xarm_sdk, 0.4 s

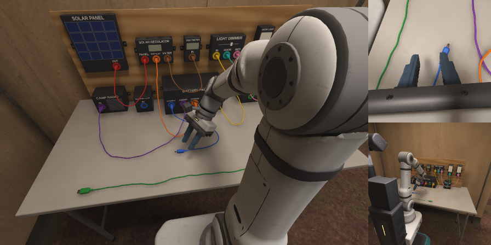R 371 70 83, -22 45 -86, 90 44 0, 31. Base. Head -8 44. Camera 4 138 550, 71 -10 -70, -14 -99 0
arm.set_servo_cartesian([370.7, 70.3, 82.6, -179.8, -30.2, 115.9])
arm.set_gripper_position(238)
base.move(0.0, 0.0, 0.0)
head.move(-8.1, 44.1)

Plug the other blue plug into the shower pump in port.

arm.set_servo_cartesian([384.9, 70.9, 81.4, -179.6, -30.0, 91.2])
base.move(-0.1, 0.0, 0.0)
